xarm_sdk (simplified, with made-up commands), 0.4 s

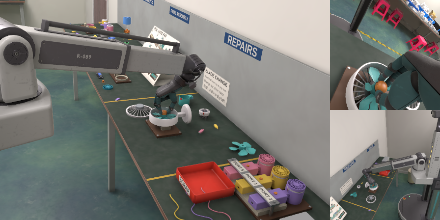R 661 91 84, 2 1 -100, -83 56 -1, 16, tips 16 31 121, 24 63 122, 6 61 123, -8 29 64, -17 31 56. Base. Camera -156 -884 712, 58 69 -44, 78 -62 7
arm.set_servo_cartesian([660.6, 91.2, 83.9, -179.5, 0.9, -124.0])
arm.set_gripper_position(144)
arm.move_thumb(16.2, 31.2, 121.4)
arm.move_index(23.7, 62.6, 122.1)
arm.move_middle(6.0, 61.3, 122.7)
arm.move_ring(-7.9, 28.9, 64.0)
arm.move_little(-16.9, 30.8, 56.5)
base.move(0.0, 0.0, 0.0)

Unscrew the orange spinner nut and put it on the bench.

arm.set_servo_cartesian([660.5, 90.9, 83.9, -179.8, 0.0, -105.5])
arm.set_gripper_position(6)
arm.move_thumb(15.0, 44.8, 116.5)
arm.move_index(22.5, 55.8, 120.6)
arm.move_middle(5.8, 53.5, 119.6)
arm.move_ring(-7.7, 29.4, 63.1)
arm.move_little(-16.0, 30.8, 57.2)
base.move(-0.1, 0.1, 0.0)
